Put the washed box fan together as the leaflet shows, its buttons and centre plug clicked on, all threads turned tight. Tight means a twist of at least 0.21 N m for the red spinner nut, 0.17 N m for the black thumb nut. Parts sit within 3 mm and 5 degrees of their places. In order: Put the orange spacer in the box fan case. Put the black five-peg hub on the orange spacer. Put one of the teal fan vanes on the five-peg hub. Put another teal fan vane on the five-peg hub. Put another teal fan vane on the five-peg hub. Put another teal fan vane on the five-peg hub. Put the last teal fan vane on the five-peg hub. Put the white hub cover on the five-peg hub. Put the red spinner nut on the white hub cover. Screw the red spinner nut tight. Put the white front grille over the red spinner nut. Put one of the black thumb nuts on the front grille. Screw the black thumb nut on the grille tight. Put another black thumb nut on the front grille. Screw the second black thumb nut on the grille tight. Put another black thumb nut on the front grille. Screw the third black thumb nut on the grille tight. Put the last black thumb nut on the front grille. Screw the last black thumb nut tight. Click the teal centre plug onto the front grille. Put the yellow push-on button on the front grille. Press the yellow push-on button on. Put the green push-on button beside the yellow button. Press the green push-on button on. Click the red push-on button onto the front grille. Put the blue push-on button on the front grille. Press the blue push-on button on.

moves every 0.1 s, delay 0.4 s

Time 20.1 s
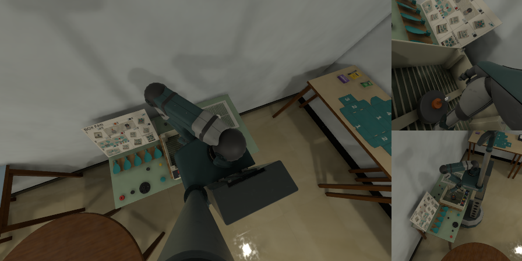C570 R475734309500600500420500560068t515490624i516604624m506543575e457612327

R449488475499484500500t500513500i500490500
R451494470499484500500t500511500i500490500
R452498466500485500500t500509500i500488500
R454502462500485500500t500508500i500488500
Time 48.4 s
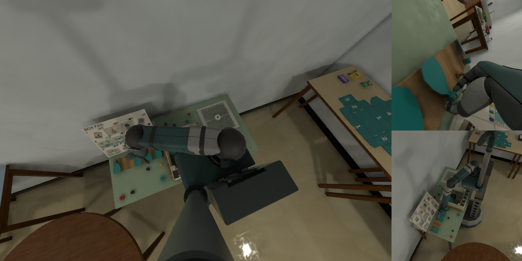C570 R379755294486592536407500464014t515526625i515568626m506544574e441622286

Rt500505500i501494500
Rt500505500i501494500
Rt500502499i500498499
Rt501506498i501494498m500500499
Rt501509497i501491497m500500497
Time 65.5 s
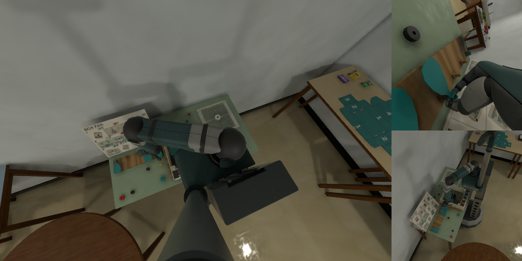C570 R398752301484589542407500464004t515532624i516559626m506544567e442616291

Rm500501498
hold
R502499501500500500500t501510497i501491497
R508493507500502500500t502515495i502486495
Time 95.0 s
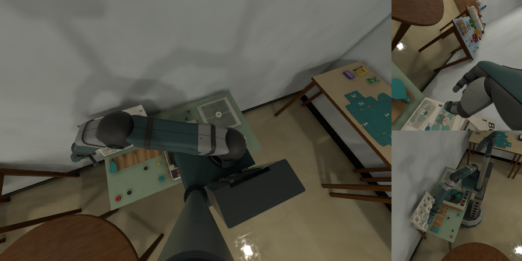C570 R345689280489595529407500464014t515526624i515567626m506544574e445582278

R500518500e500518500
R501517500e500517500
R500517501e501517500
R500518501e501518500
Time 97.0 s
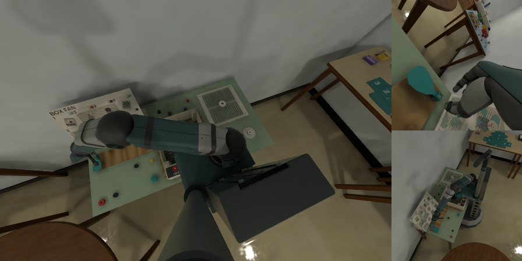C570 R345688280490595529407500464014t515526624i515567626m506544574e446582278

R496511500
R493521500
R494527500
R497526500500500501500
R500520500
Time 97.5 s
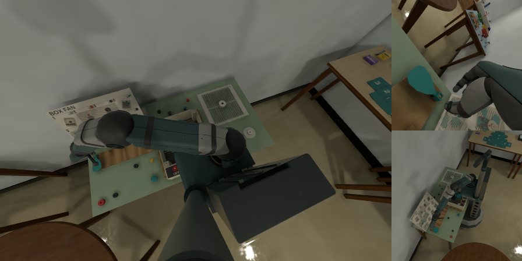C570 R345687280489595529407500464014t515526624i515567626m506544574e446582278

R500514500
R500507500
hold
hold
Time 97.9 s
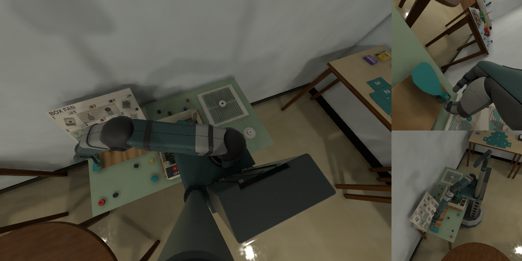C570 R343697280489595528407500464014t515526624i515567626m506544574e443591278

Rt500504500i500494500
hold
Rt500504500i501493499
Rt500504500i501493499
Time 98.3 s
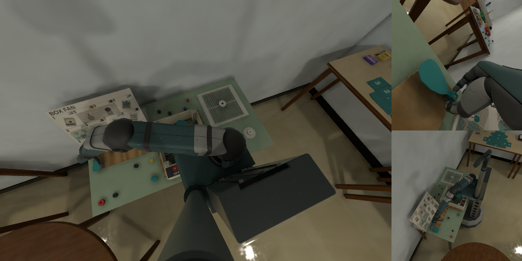C570 R342701280489595529407500464014t515526624i515567626m506544574e442594278

Ri501494500
Rt500503500i500501500
Rt500502499i500498499m500500499
Rt500506498i501494497m500500497
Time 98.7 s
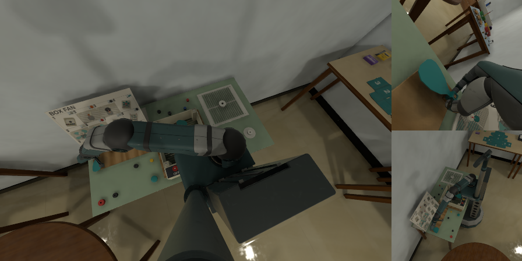C570 R342701280489595529407500464007t515530624i516561625m506544574e442594278

Rt500506498i501492497
R500498500t500507498m500500497
R500496500i501493498m500500497
R500494500m500500497
R500492500m500500497
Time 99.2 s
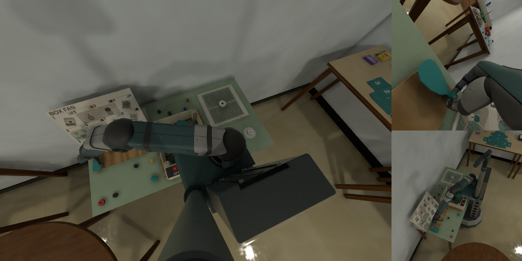C570 R343701280489595529407500464004t515532624i516559625m506544573e442594278

R500491500m500500497
R501490500
R501490500m500500497
R500491500
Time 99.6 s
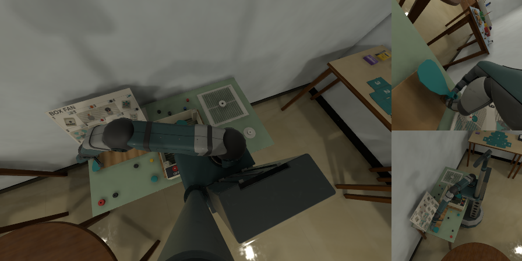C570 R342699280489595529407500464004t515532624i516559625m506544569e442593278

R500494500m500500497
hold
hold
Rt501507498m500501498
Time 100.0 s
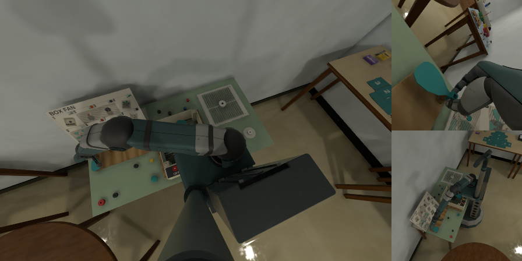C570 R343695280489595529407500464004t515532624i516559625m506544566e443590278

R500499500
R500493500
R500487500
R501489500
hold
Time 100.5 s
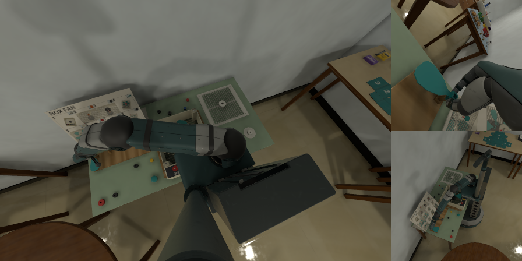C570 R343694280489595528407500464004t515532624i516559625m507545563e443589278

hold
hold
B497500498
B489500491
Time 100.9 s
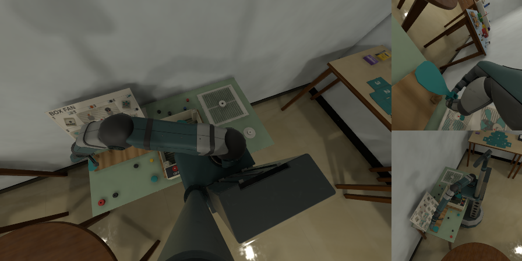C570 R343691280489595528407500464005t515532624i516559625m507545562e444586278

B476500481
B463501470
R501499500 B452502462
B444502456
B438503452
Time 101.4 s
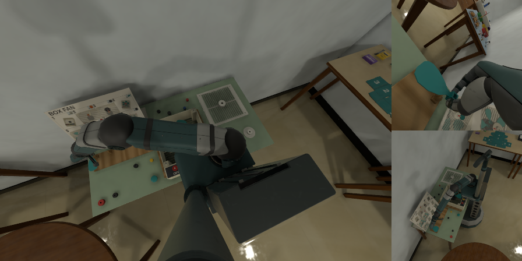C570 R343691280489595528407500464005t515532624i516559625m507545562e445586277

B435503448
R500499501 B434503449
B436503451
R500500500 B441503453
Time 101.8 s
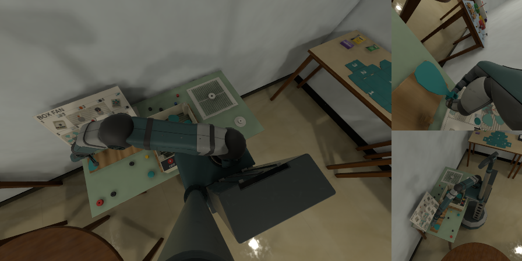C570 R343691280489595528407500464005t515532624i516559625m507545562e444586278

B448502460
B457502468
B469501476
R500500500 B481501485
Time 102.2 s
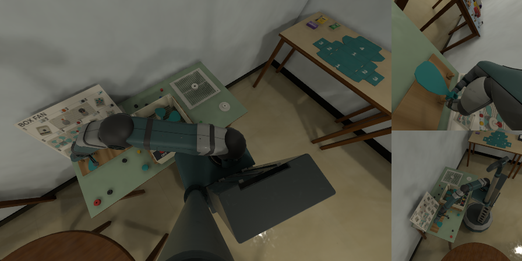C570 R342690281489595529407500464005t515532624i516559625m507545562e444586278

R499500500
hold
R500500500
hold
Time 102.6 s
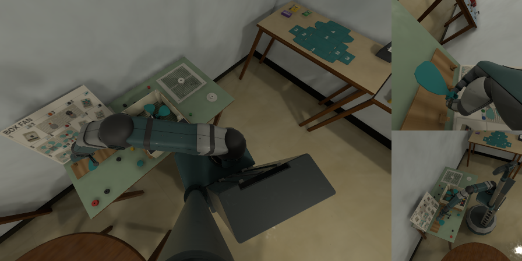C570 R342690281489595529407500464005t515532624i516559625m507545562e444586279

hold
hold
R510494507500501500500
R522487515500503500500t502511497i502489497m500500501
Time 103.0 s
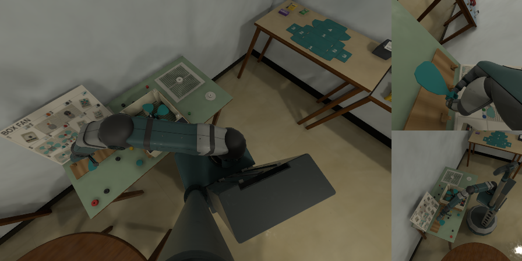C570 R343691280489595528407500464005t515532624i516559625m507545562e444586278

R533480522499505500500t502514496i502486495
R539477526499506499500
R543476529499507498500t501515496i502486495
R544476530499507498500
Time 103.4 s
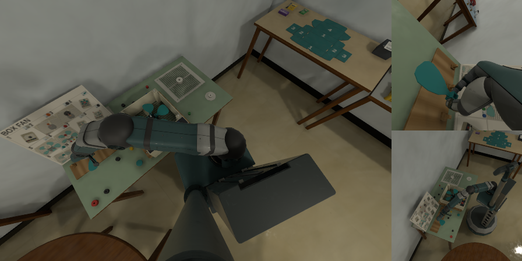C570 R344690281489595529406500465005t515532624i516559625m507545562e445584278

R544476530499508499500
R544477530498508499500
R544480531498509498500
R545484533498510498500
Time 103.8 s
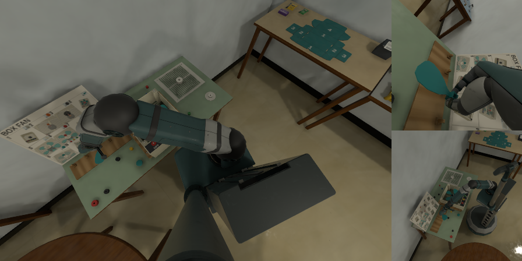C570 R359681291492596528404500472004t516533624i516558625m507545563e453568283

R547488534498510498500
R548492534499510499500
R548496535499511499500
R548499535498512499500
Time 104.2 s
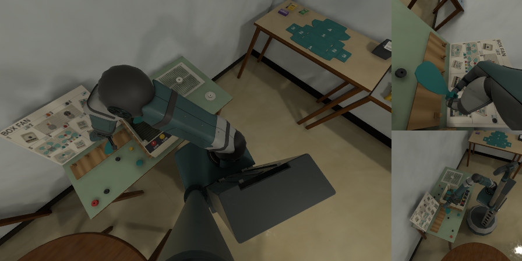C570 R378672303496596527401500484004t516533624i516559625m507545563e465553287

R547503535498513499500
R547509534498513499500
R542521531499511499500
R534530526500509499500
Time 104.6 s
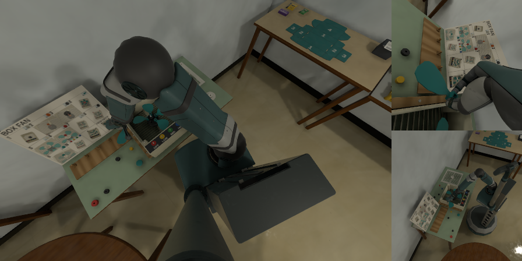C570 R398668317500597525400501499003t516533624i516559625m507545563e476545292

R522532518500506499500
R512527510500503499500
R505516504
hold
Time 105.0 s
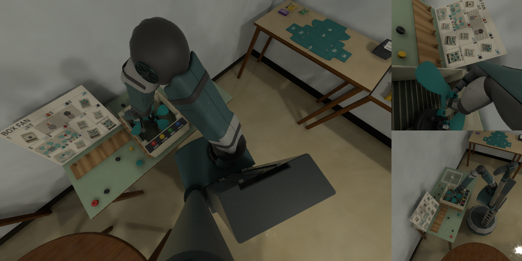C570 R416672329505598522401502517003t516533624i516559625m507545563e481543298

hold
hold
R500503502499502500500
R500506503498504501500
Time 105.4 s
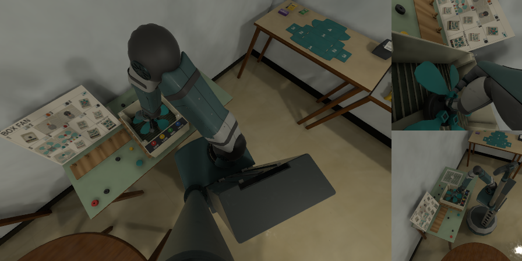C570 R423683334507598521403503522003t516533624i516559625m507545563e476548304

R500507502
R500505500
R500504499
R500504500
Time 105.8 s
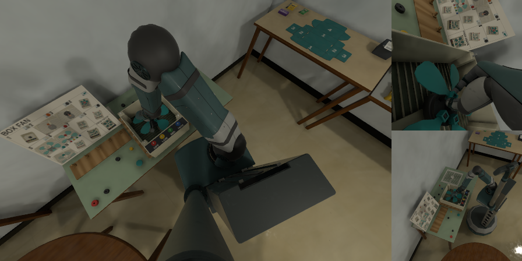C570 R423684335508598520403503523003t516533624i516559625m507545563e476549305

R500505500
R500505500
hold
hold
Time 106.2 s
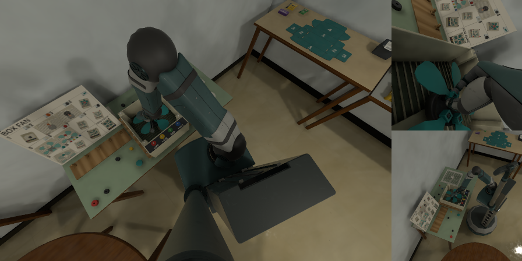C570 R423686335507598519403502525003t516533624i516559625m507545563e474551306

hold
R501502500
R501505500
R500507501
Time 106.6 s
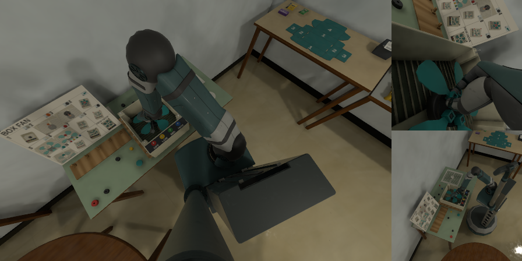C570 R423688335507598519403502525003t516533624i516559625m507545563e473552307

R500506501t501511496i502489496
Rt500504499i500496499
Rt500499500i500501500
Rt500497500i500503500
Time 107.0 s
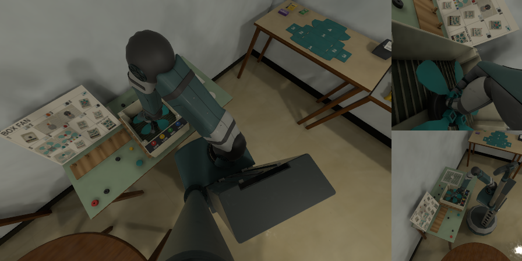C570 R423689335507598519403502525003t516533624i516559625m507545563e473553307

Rt500495500i500505500
Rt499493500i499507500m500498503
R500500500t499496500m500499503
Rm500499507
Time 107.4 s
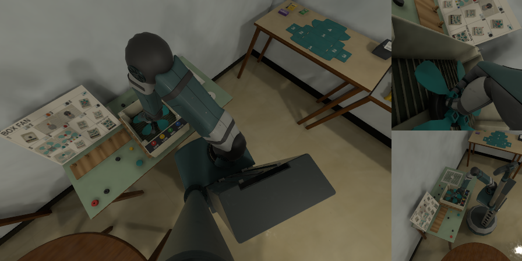C570 R423690335507598519403502525005t516532624i516560625m507545563e472554308

R500500500499501499500i500501500m500500505
R499498500495504498500m500500503
R499497500492507496500m500500502
R499496499490509494500m500500502
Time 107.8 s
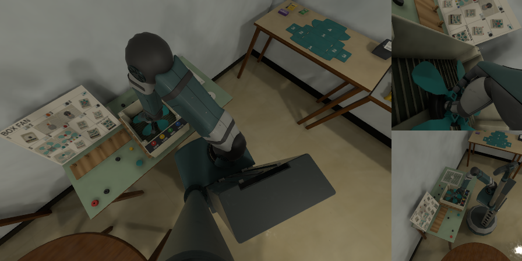C570 R423691335507598519403502525014t515526624i515567625m507544565e472554308

R499496499489511493500
R499496499489512493500m499500502
R499496500489512493500m499500502
R499496500491510493500m500500502
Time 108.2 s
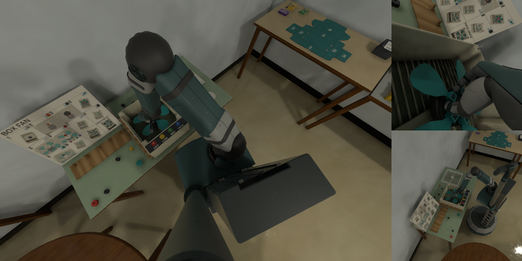C570 R423690335511599512405507530015t515526624i515568626m507543570e472553307

R499497500493509494500m500500502
R501498500495506496500
R503499499
R504500498
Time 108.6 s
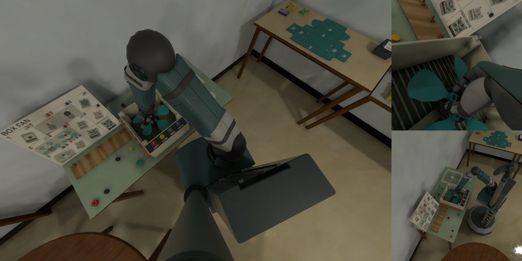C570 R423688334522597494413522543014t515526624i515568626m506543572e473552307

R505500497
R506500497
R507500497
R506500497
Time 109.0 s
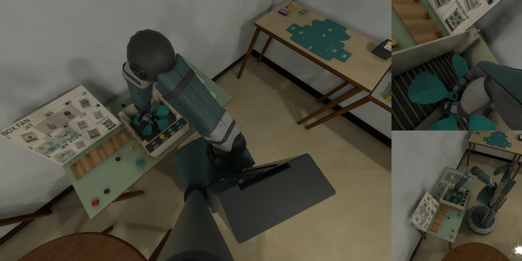C570 R423688333527595484418531549014t515526624i515568626m506543574e473552308

R505500498
hold
R501498500
R499490500
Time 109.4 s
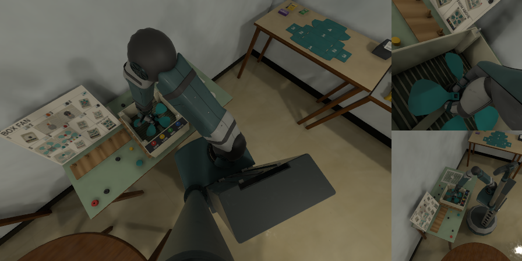C570 R426688332527595484418531549014t515526624i515568626m506543574e474552307

R498481500
R498477500
R499478500
R500487500
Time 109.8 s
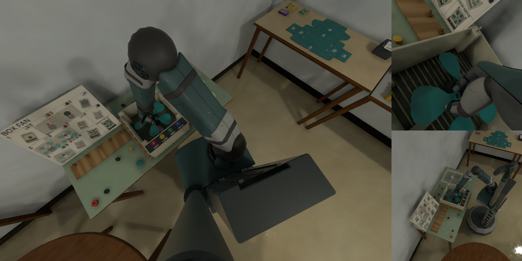C570 R427687331527595484418531549014t515526624i515568626m506543574e475551307

hold
hold
R500500500
hold
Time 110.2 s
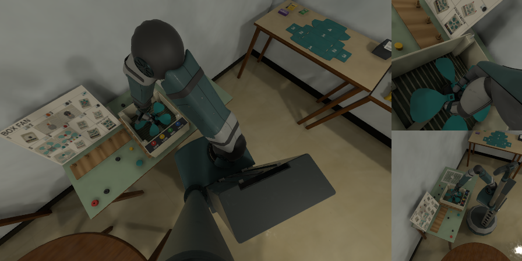C570 R426679331527595484418531549014t515526624i515568626m506543574e479546304

Rt500496501i500505501m500500504
Rt500485502i501516502m499505522
Rt500472501i504528501m498529544
Rt500468498i508531498m499552545
Rt501475497i506522497m501557528
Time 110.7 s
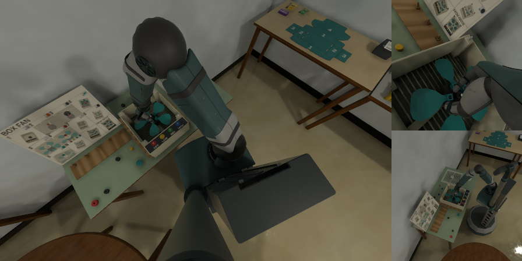C570 R426678331527595484418531548014t515526624i515568626m506543574e480545304

Ri505511497m502534507
Rm502518500
Rm501507499
R501498501t500505501i501494501m500493500
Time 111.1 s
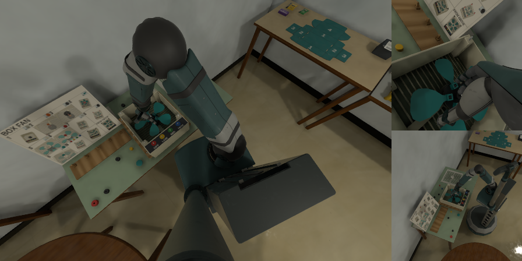C570 R426678331527595484418531548077t515497625i521599626m504579623e480545304

R507490505500502501500t499516502i500488501m500489500
R515481509501504501500t499516501m500488500
R526475516501507502500t500512500m500488500
R534473522501510502500t500509500i500494499m500488500
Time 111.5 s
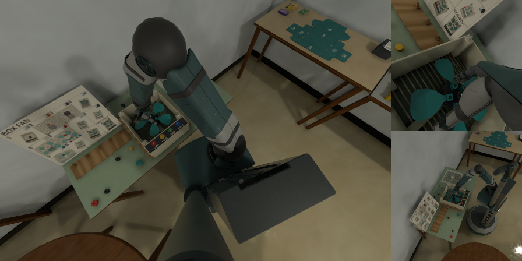C570 R426678331527595484418531548096t516488623i524604625m507605625e480545304

R541478527502512502500t500512500i500491500m500488500
R544485530502513503500t500512500i500490500m500489500
R547492532503514503500i500490500m500495500
R548497532503515502500t500502500i500496500m500496500
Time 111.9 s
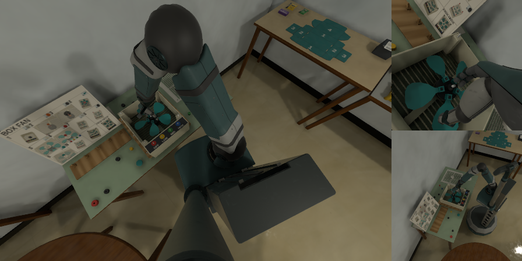C570 R434669336523596484422528555070t515505625i523592626m506589625e487540302

R549500532503515502500t500501500i500495500
R549501533504515502500t500501499i500499499m500497499
R549504533504515502500t500508499i500496499m500495499
R549507532505515502500t500501500i500499500m501500500
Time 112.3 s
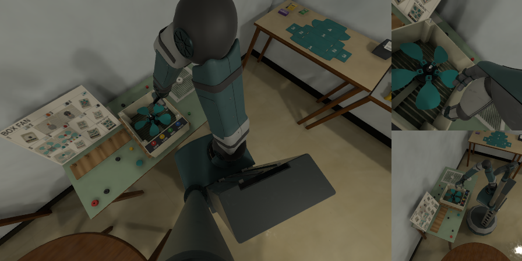C570 R451664348515597483433523571047t515517625i523580626m506578626e500535302

R549510532505515502500t500499500m500502500
R550513531505515502500
R549516530504515501500t500498500
R548518530504514501500
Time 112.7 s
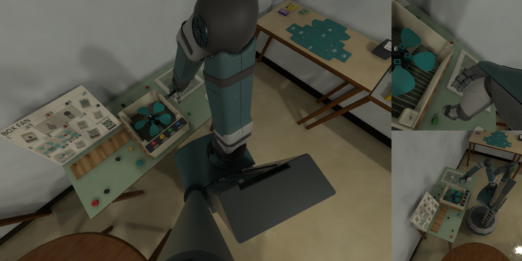C570 R470665361508599485450517585040t515520624i523576625m506574625e507534305

R547519531505513501500
R547520530505513500500
R547520529504512500500
R546520528504512500500
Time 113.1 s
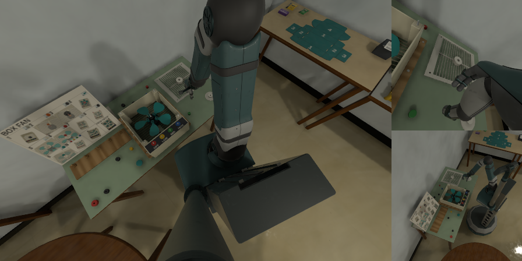C570 R489670373503599490470510595043t515518624i523577626m506577625e512536313

R545520528504511500500
R543519527503510500500
R535515522502508500500
R525511515502505500500
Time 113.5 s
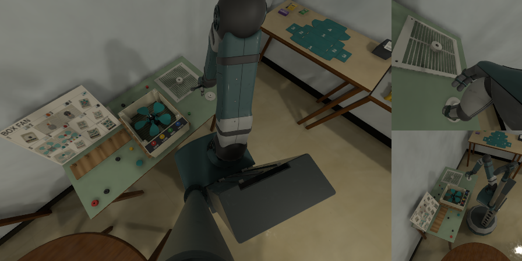C570 R507678386500600495488505599044t515518624i523577626m506577625e518542325

R515506508502503499500
hold
R502501500500500500500
hold
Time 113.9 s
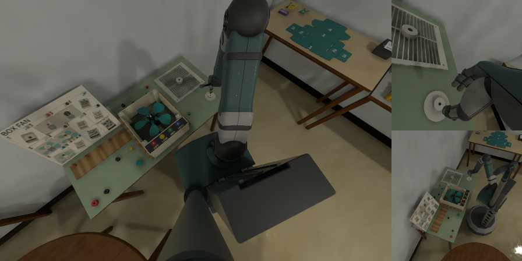C570 R522685396499600499501501600044t515518624i523577626m506577625e525550334

R500503500
R498514500
R496528499500499500500
R496536500
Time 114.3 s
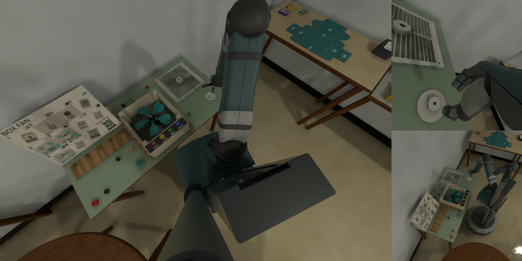C570 R525686397500600500503500600044t515518624i523577626m506577625e527552336

R497536500
R499528499
R499519499
R500509500
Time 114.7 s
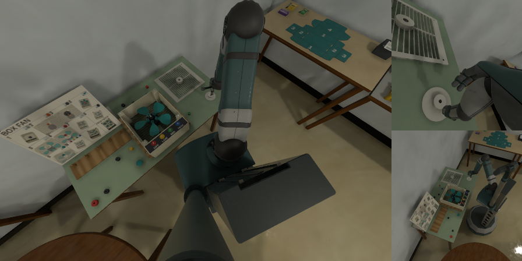C570 R524694397500600500502500600044t515518624i523577626m506577625e527556340

hold
R500501500
Rt500505500i500495500m500496500
hold
